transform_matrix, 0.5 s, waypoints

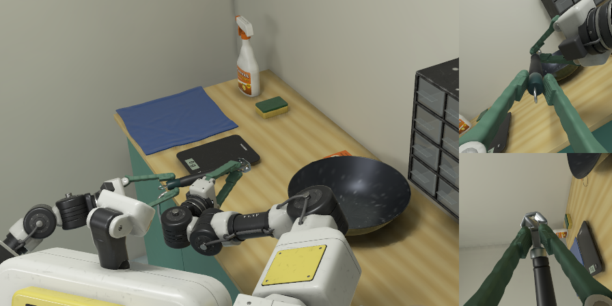R 742 -1 216, 98 -22 1, 0 -5 -100, 12. L 659 136 206, 58 -81 6, -57 -46 -68, 21. Camera -717 -575 1310, 77 31 -55, 33 -94 -7
right matrix: -0.216 -0.001 0.976 0.742 -0.975 -0.053 -0.216 -0.001 0.052 -0.999 0.010 0.216; gripper: 0.012
left matrix: -0.583 -0.570 0.579 0.659 -0.361 -0.457 -0.813 0.136 0.728 -0.683 0.061 0.206; gripper: 0.021

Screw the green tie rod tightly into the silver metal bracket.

right matrix: -0.217 -0.001 0.976 0.742 -0.975 -0.053 -0.217 -0.001 0.052 -0.999 0.010 0.216; gripper: 0.000
left matrix: -0.811 0.054 0.583 0.659 -0.585 -0.033 -0.811 0.135 -0.025 -0.998 0.058 0.207; gripper: 0.000
